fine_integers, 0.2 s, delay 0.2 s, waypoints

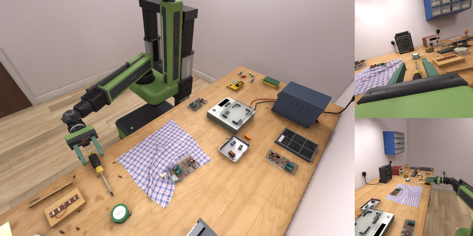R 620 454 66, 11 99 -6, 99 -11 0, 54. Camera 654 931 646, -51 -49 -70, -71 70 3
62021,45431,6610,-13368,-11972,-12544,5370

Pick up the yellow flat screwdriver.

62022,45430,1810,-13328,-11943,-12570,5370
